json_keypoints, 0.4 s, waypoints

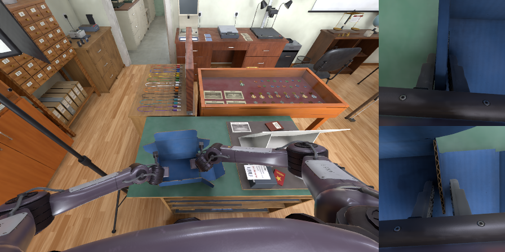R 457 -106 22, 38 0 -92, 1 -100 0, 22. L 443 123 21, 44 8 -89, -3 -99 -10, 16. Base. Camera 127 -8 785, 63 -8 -77, -12 -99 0
{"right": {"points": [411.6, -105.4, 132.9, 457.2, -84.7, 21.9, 457.5, -126.5, 22.1]}, "left": {"points": [390.1, 113.7, 128.1, 442.8, 104.9, 19.1, 444.0, 140.8, 22.8]}, "base": [0.0, 0.0, 0.000]}

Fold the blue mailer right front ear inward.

{"right": {"points": [376.6, -120.4, 217.9, 412.5, -98.7, 105.1, 412.9, -118.9, 103.1]}, "left": {"points": [389.5, 110.8, 119.2, 445.2, 105.2, 11.6, 445.7, 140.5, 15.9]}, "base": [-0.1, 0.1, 0.000]}
